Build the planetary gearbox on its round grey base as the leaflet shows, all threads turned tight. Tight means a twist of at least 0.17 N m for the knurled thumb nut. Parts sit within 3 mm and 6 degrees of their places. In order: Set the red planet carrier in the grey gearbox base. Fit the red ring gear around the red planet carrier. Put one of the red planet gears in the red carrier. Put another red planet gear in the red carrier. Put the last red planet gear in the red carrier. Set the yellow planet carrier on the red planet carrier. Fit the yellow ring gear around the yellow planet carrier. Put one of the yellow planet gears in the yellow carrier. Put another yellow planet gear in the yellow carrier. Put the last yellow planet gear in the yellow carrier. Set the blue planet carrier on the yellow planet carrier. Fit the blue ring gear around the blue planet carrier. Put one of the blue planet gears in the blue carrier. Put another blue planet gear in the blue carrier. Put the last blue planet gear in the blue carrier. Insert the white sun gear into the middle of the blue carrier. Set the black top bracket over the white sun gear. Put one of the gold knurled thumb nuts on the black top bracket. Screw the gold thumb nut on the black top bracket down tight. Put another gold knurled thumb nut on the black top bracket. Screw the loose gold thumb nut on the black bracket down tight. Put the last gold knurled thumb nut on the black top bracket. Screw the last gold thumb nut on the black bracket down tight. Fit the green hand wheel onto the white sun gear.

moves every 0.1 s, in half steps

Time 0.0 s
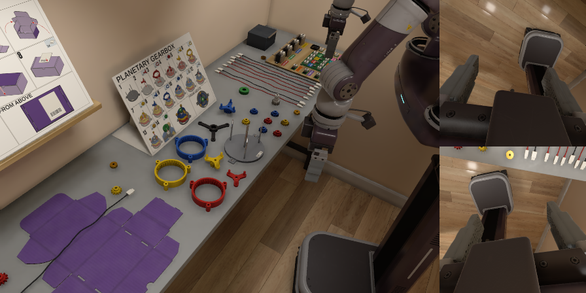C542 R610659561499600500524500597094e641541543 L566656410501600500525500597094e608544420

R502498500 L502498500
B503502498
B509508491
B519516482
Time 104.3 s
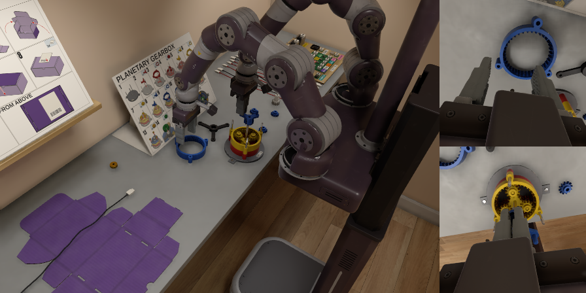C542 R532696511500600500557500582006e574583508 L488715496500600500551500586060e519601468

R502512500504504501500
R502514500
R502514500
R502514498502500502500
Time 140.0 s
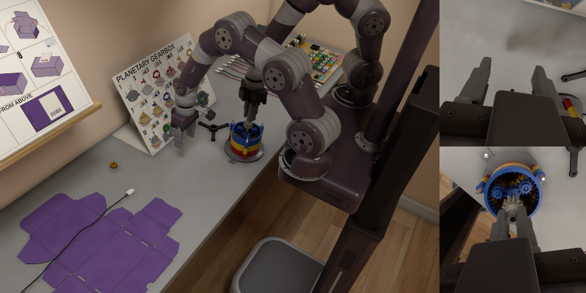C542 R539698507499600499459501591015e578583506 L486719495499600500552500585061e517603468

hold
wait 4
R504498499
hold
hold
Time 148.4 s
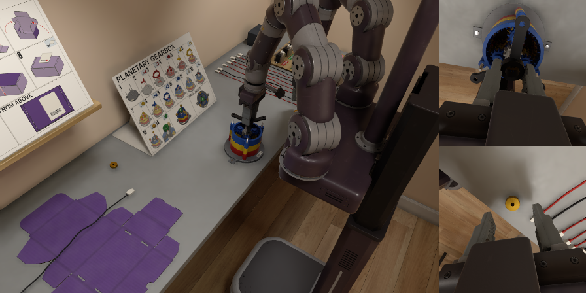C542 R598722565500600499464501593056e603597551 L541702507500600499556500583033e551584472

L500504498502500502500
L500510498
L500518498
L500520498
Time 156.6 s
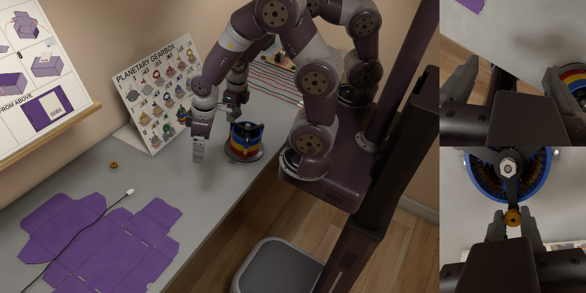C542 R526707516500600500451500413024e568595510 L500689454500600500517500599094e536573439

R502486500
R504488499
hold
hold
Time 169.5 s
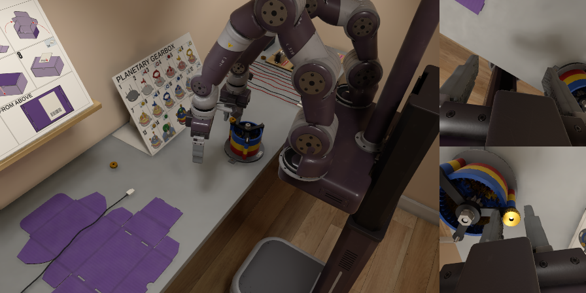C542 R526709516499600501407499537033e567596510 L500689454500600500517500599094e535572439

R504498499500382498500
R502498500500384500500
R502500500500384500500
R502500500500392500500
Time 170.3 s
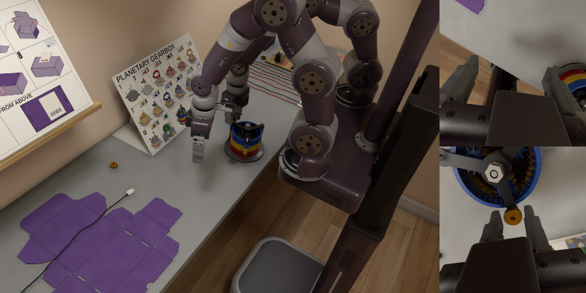C542 R526709516500600501428501431033e567595510 L500689454500600500517500599094e535572439

R502498500500612502500
R502498498500616502500
R500498498500616502500
R500498498500618502500
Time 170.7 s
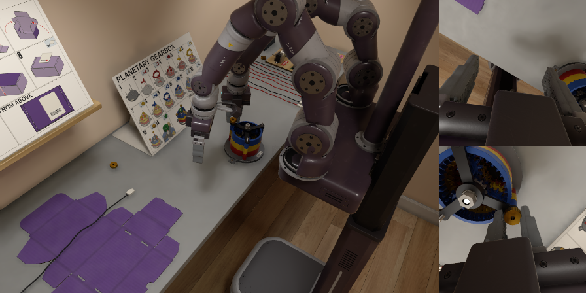C542 R527709516500600501400500505024e567595510 L500689454500600500517500599094e535572439

R500498498502618502500
R498498498502616502500e506506499 Le498500500
R498498500502618502500
R496498499499618504500
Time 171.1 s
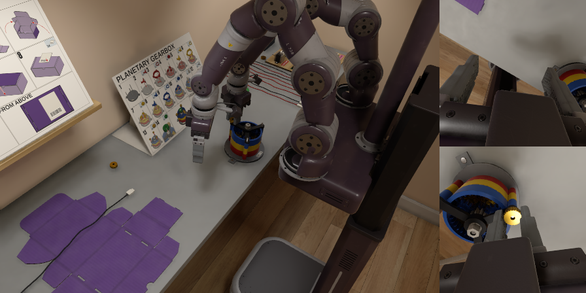C542 R527709516501600501437500578024e568596510 L500689454500600500517500599094e535572439

R496498499501618504500
R496498501501618504500
R496498501501618504500
R496498501503616505500
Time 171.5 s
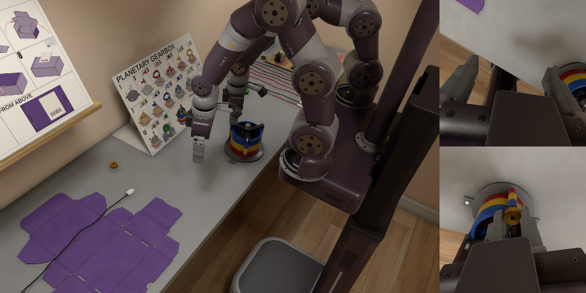C542 R527709515501600500506500600024e568596510 L500689454500600500517500599094e535572439

R495498503503616505500
R495498503502616502500
R495498505502618502500
R497498506502616502500
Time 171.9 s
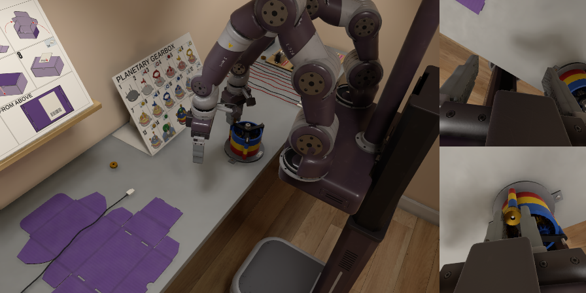C542 R527709515500600500584500554024e568596510 L500689453500600500517500599094e535572439

R497498506504616503500
R497498506504618503500
R499498506502618502500
R499498506501618504500
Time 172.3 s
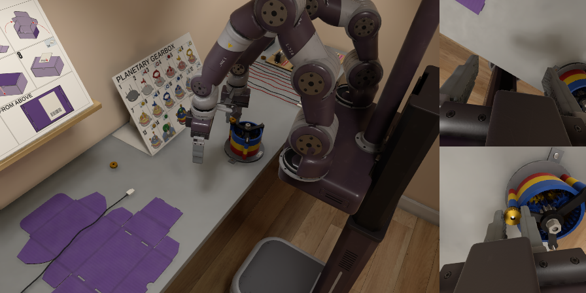C542 R526709515500600500597500474024e568596510 L500689454500600500517500599094e535572439

R501498506503616505500
R501498506504616503500
R501498506502616502500
R503498505502610502500
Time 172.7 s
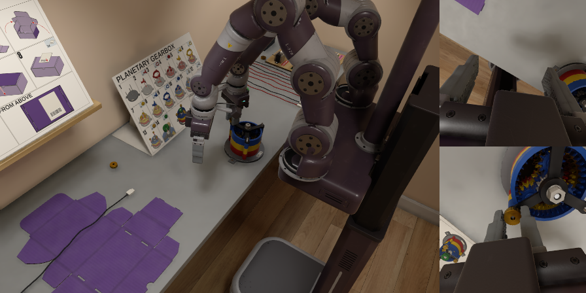C542 R526709515500600501554501416024e568596510 L500689454500600500517500599094e535572439

R503498505502570502500
R503498505502526500500
hold
hold
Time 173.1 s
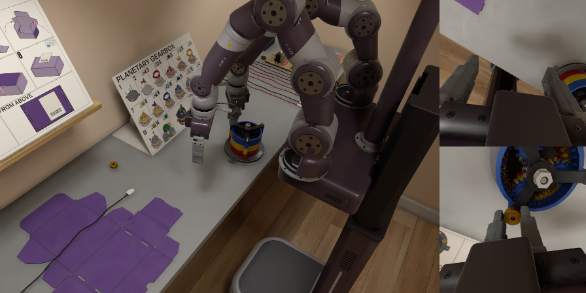C542 R526709515500600500515500401024e568596510 L500689454500600500517500599094e535572439

R504498503502452500510
R504498503502406500500
R503498505502384500500
R504498503500384498500
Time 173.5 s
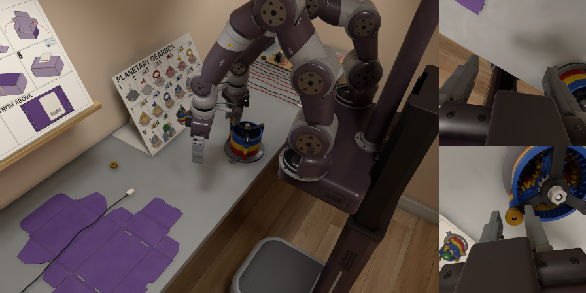C542 R526709516499600501563501422034e568596510 L500689454500600500517500599094e535572439

R502498500500384498500
R502498498500384498500
R502498498500382500500
R502498500500384500500
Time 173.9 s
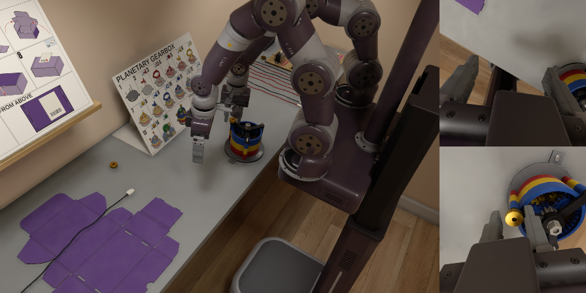C542 R526709516499600501600501495034e568596510 L500689454500600500517500599094e535572439

R502498500500384498500
R502498500500384498500
R502498500498384498500
R502498500498382498500
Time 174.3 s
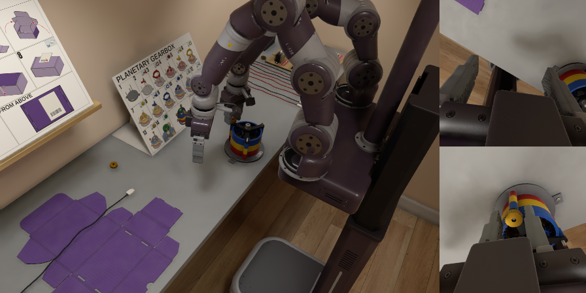C542 R526709516499600501571500571034e568596510 L500689454500600500517500599094e535572439

R504500501500384498500
R504500501500382500500
R502498498500382500500
R502498498500382498500
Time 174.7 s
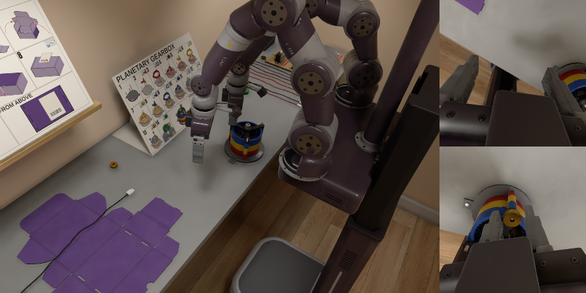C542 R526709516499600501495499600034e567595510 L500689454500600500517500599094e535572439

R502498500500384498500
R502498500500384498500e504506501 Le498500500
R502498500500384500500
R502498500500384500500
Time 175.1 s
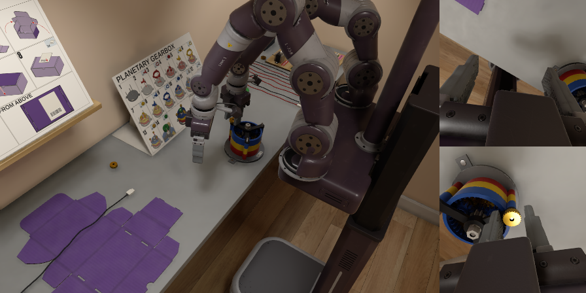C542 R526709516499600501423499563034e568596510 L500689454500600500517500599094e535572439

R504498501500384498500
R502500500500384498500
R502500500500382498500
R502498500500382500500
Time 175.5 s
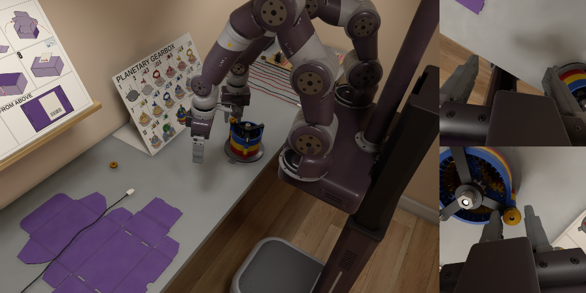C542 R526709516500600501401500484034e568596510 L500689454500600500517500599094e535572439

R502498500498386500500
R502498500498392498500
R502498500500428498500
R502498498500480500480
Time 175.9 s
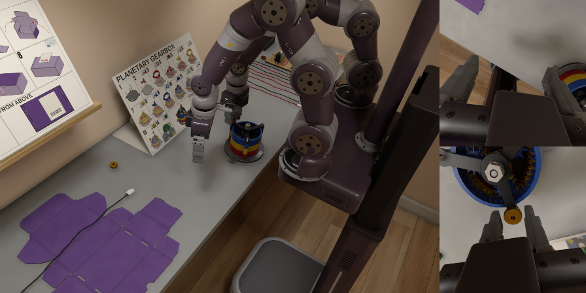C542 R526709516500600501435501424034e567596510 L500689454500600500517500599094e535572439

R502498498500542502500
R504498501502590502500
R502498500502614502500
R502498498500616502500
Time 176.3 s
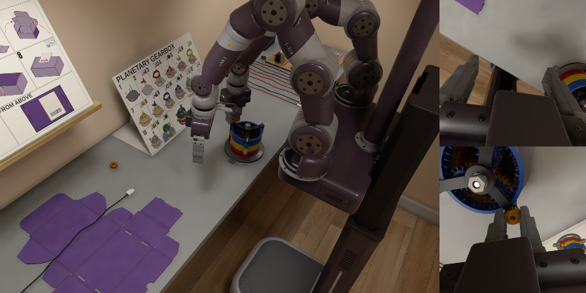C542 R526709516500600501407500464022e568596510 L500689454500600500517500599094e535572439

R500498498500618502500
R500498498500618502500
R500498498500616502500
R498498498502616502500
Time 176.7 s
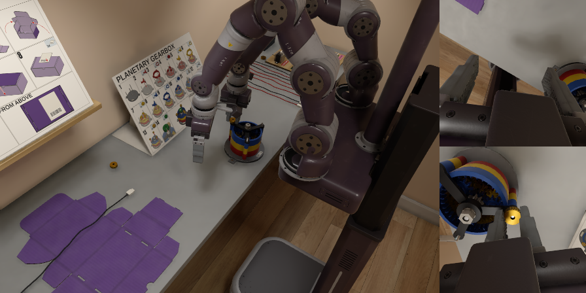C542 R527709516500600501411500545022e568596510 L500689454500600500517500599094e535572439

R498498500502618502500
R496498499501616504500
R496498499501618504500
R496498501501616504500
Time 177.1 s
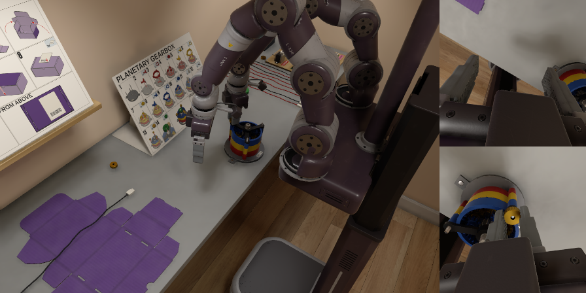C542 R527709516501600501474499597022e567596510 L500689454500600500517500599094e535572439

R496498501501618504500
R496498501501618504500
R495498503501616504500
R495498503503618505500
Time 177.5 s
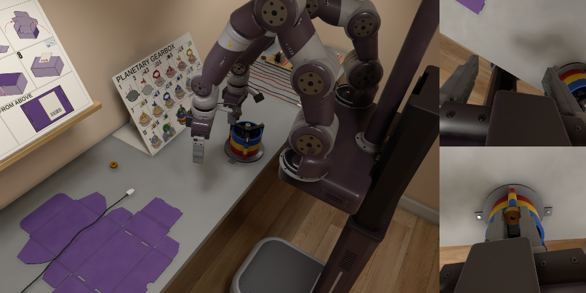C542 R527709515500600500555500583022e567596510 L500689454500600500517500599094e535572439

R495498505504616503500
R497498506502616502500
R497498506502618502500
R497498506501618504500
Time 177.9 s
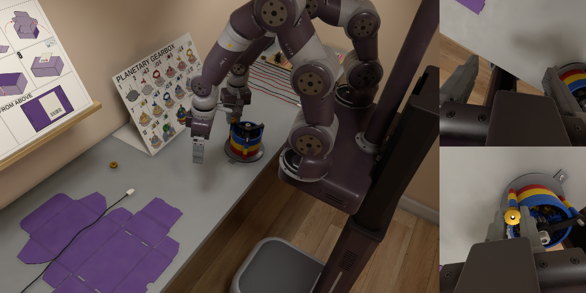C542 R527709515500600500599499515022e567596510 L500689453500600500517500599094e535572439

R499498506503616505500
R499498506504616503500
R501498506502618502500
R501498506502616502500
